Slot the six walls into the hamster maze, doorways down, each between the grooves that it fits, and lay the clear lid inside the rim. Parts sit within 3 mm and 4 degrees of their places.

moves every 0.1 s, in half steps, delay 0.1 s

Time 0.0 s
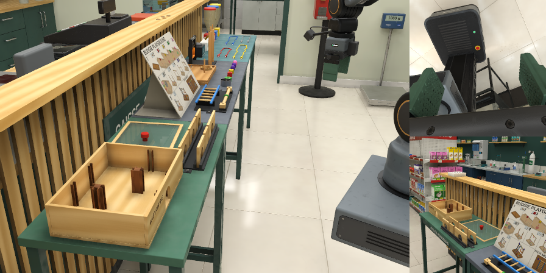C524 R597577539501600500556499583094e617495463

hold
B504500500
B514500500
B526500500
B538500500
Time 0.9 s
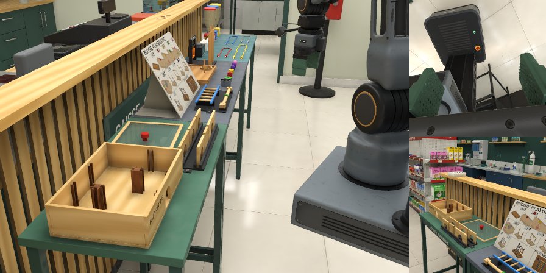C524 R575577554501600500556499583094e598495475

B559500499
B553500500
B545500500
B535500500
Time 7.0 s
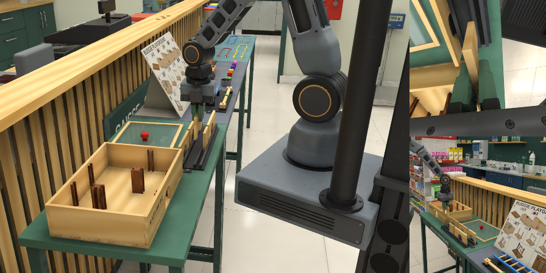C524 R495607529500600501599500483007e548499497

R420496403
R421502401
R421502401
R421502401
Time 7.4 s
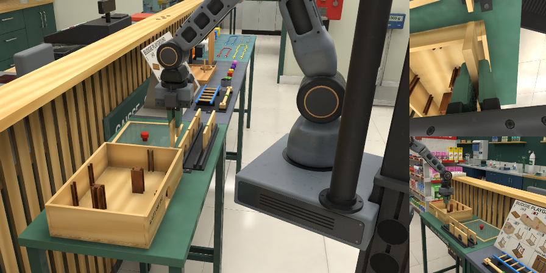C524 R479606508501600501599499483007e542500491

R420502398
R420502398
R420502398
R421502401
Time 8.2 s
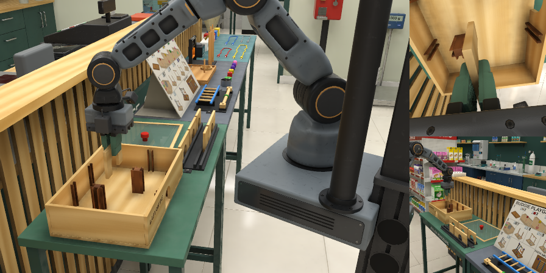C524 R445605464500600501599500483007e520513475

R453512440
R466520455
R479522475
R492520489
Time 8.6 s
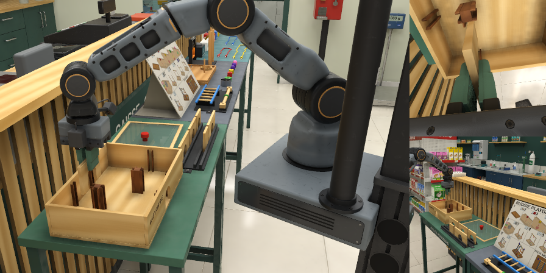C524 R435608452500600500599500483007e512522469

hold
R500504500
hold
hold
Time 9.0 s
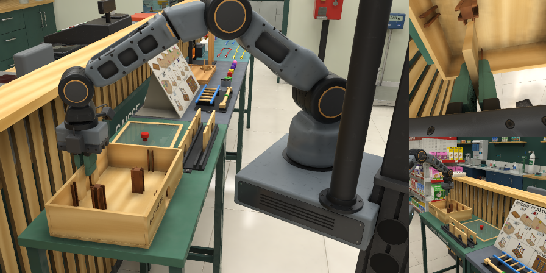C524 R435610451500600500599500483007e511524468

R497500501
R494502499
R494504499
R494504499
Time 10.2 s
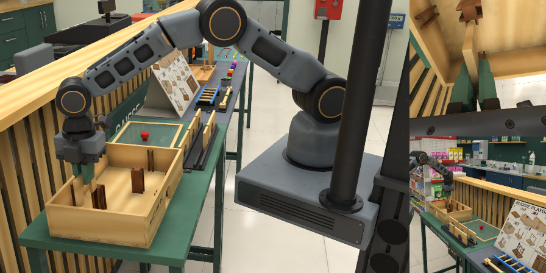C524 R433616450500600500599500483007e508528467

R501526503
R499536502
R499542502
R500546500
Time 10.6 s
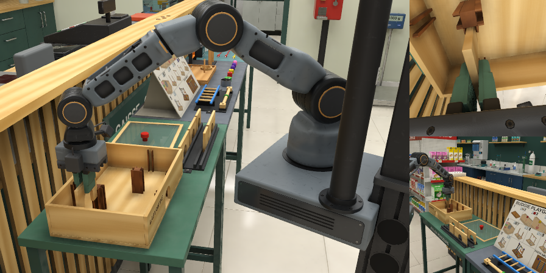C524 R433622451500600500599500483007e507530467

R500544500
R498538499
R498528499
R499518502
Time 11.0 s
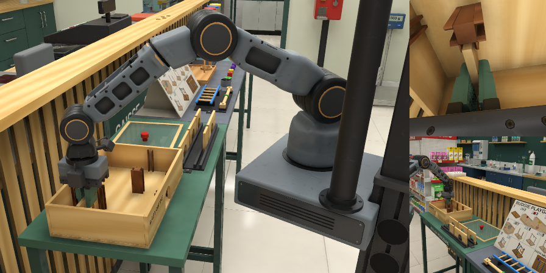C524 R433632450500600500599500483007e504535466

R499508502
hold
hold
R499502502500500500511
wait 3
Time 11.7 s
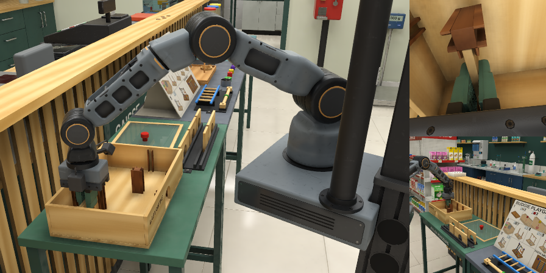C524 R434633451500600500599500483007e503536466

R500502500
hold
R500490500
R500478500
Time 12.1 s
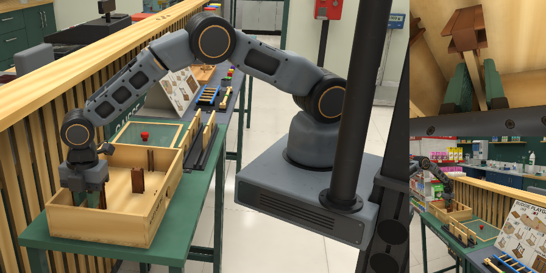C524 R433633451500600500599500483018e503536466

R503452504
R508424511
R524422533500500500534
R547448569
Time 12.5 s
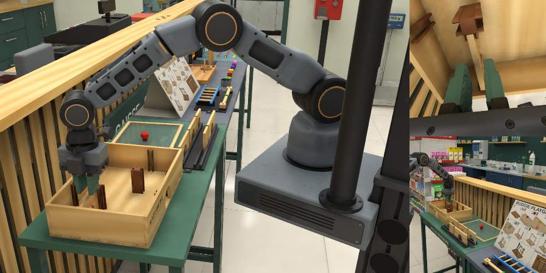C524 R435621453500600500599500483018e507530467

R563478596
R570498606
R570506604
R571510607
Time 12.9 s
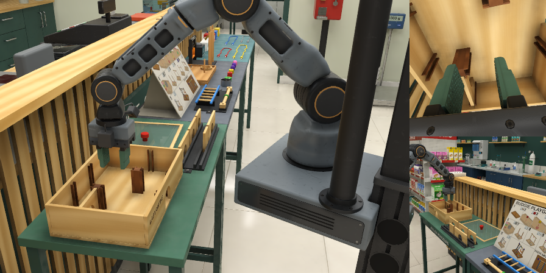C524 R448616473500600500599500483045e516517477

R573510607
R571510607500500500500
R571510607
R570510604
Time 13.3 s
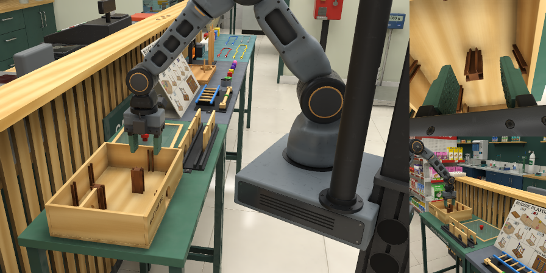C524 R464618497499600499599500483052e524509487

R566510600
R558508589
R549506574
R540504561
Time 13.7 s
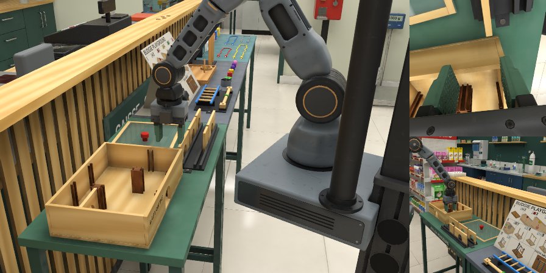C524 R478620518499600499599500483052e531506496

R528504544
R518504528
R508502515
hold
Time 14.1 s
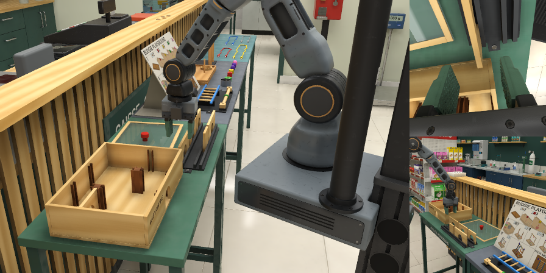C524 R483621526500600500599500483052e533506501

hold
hold
R503508508500500500474
R505518518
R502530528
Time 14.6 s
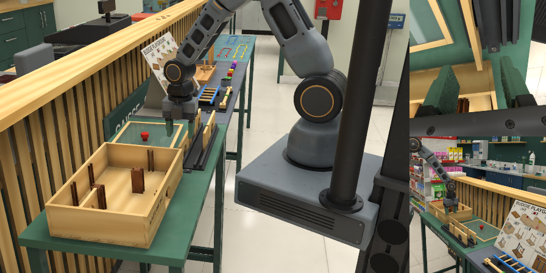C524 R484621527500600500599500483052e533506502

R503538530503500499500
R503542521
R503540512
R500528504
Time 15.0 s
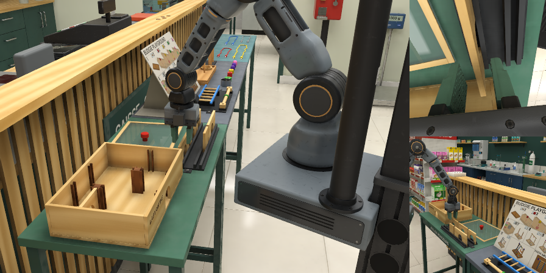C524 R484629533500600500599500483028e529511506

R500516500
R500508500
hold
R500500500
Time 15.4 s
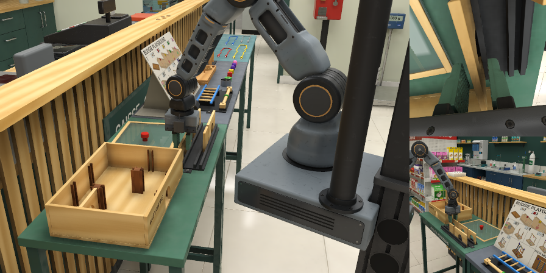C524 R485634533500600501599500483026e526513508

R500500500500500500474
hold
hold
hold
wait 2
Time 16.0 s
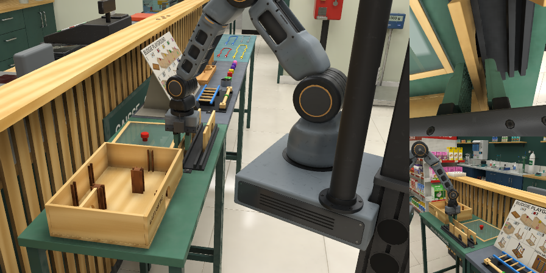C524 R485634534500600501599500483016e526513508

hold
hold
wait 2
R500486500
R501468498
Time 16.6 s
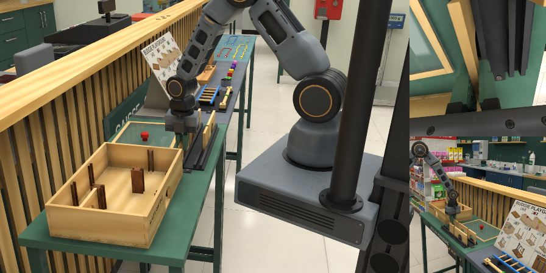C524 R485634534500600501599500483008e526513508

R501438498
R499414497500496500500
R497404496498482499500
R490410489498464499500
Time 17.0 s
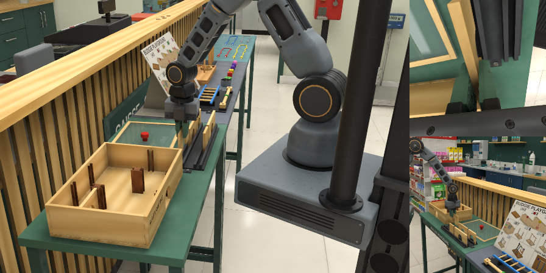C524 R484621533500600501599500484008e533507504

R471436468500450500500
R453468449500444500500
R443488438500440500500
R439498436500440500500
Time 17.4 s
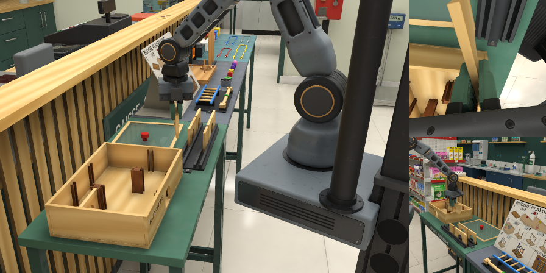C524 R479607527500600501598500519008e538503498

R440500434499440502500
R440500434497440501500
R441500437498440499500
R441500437500440500500
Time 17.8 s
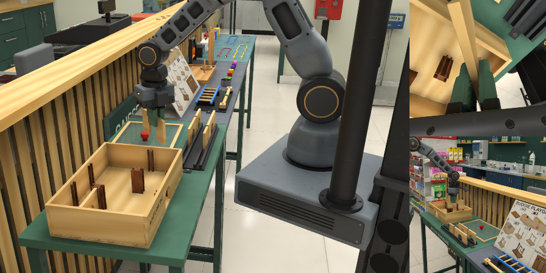C524 R465606512500600500579500561008e532505493

R442500435499440502500
R443500438499442502500
R449500445500448500500
R454502452500456500500
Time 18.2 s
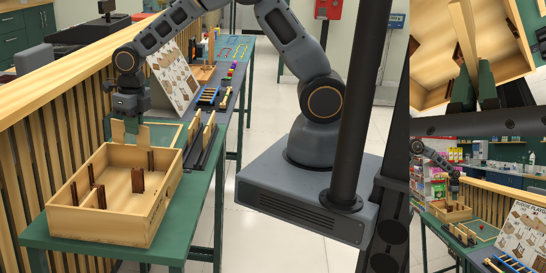C524 R452606498500600500543500590008e524510488

R463510461499468502500
R473516472499478502500
R484518483
R494516493500498500500
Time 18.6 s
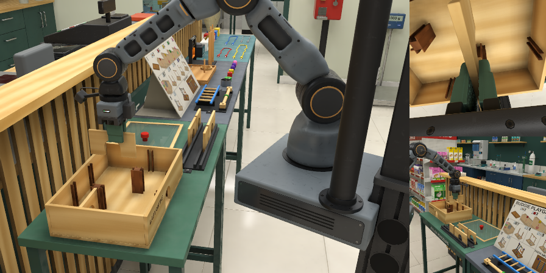C524 R444609488500600500518500598008e518515484

R498510499
hold
hold
hold
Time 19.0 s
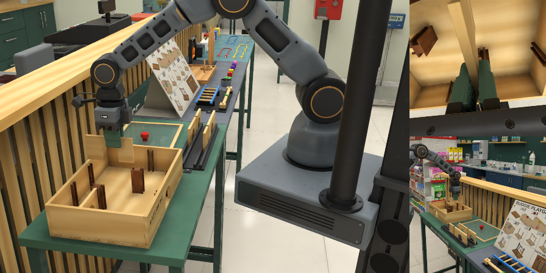C524 R443611487500600500517500599008e516516484

R502504501
R502510501
R500514500
R499516502
R497514501
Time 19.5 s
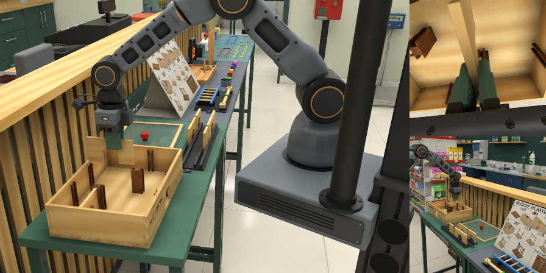C524 R443613488500600500517500599008e516517484

R497512501
R498514499
R500518500
R500526500
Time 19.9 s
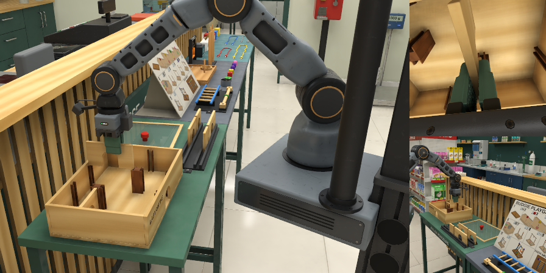C524 R443616488500600500517500599008e514518484

R502534501
R500542500
R500546500
R500542500
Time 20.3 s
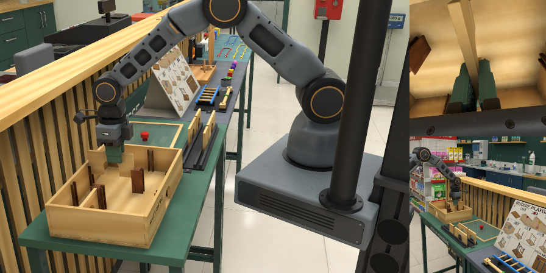C524 R443624488500600500517500599008e511522484

R500538500
R500528500
R499518502
R500508500
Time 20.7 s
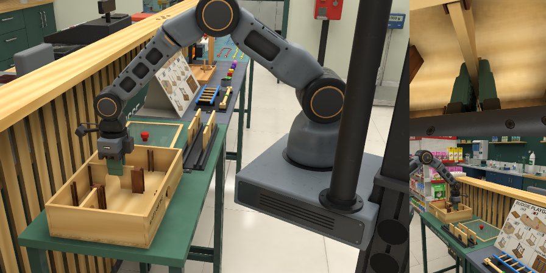C524 R443632488500600500517500599008e508526484

R502502501
hold
R500500500
R500500500500502500510
hold
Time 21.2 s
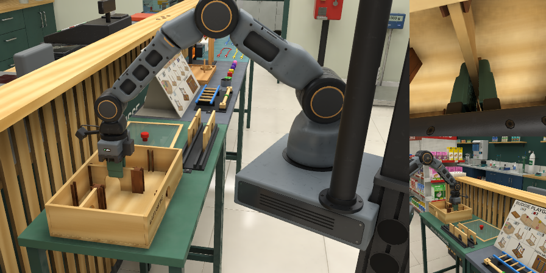C524 R443633488500600500517500599008e507527485

hold
hold
hold
hold
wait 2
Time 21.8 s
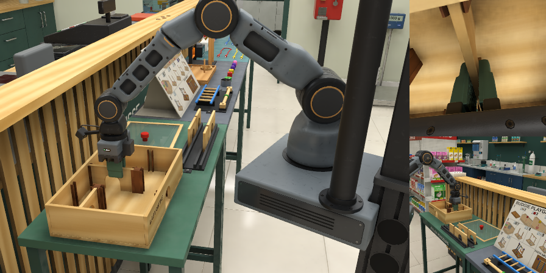C524 R443633488500600500518500598009e507527485

hold
hold
R500498500
R500486500
R502468501
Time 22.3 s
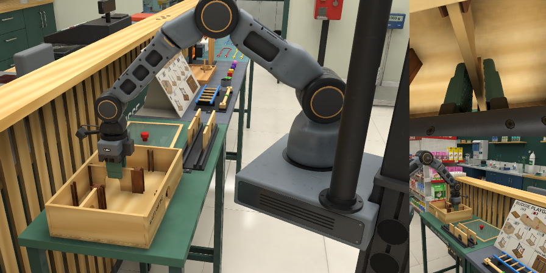C524 R443633488500600500518500598018e507527485

R505440504500512500500
R513420515500526500534
R539434543501542498500
R566462571499554497500
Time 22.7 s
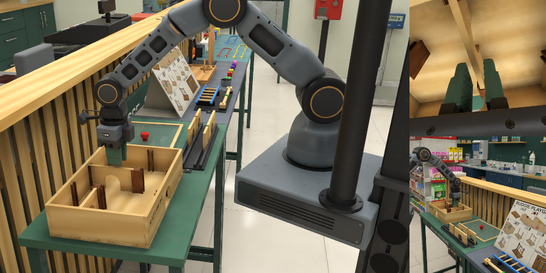C524 R444621489500600500527500596018e513520485

R579486586498560499500
R582502589500560500500
R584510590500560500500
R585512591500560500500
